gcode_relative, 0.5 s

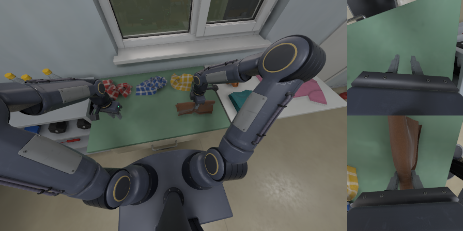R 431 -224 823, -1 0 -100, -100 0 1, 32. L 401 243 872, 0 0 -100, 34 94 0, 30. Base. Head -10 60. Camera 37 -12 1432, 49 -9 -87, -18 -98 0

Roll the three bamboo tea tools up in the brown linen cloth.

T1 G91 G1 X-0.4 Y-28.4 Z2.7 A0.0 B0.0 C0.0 S28.5
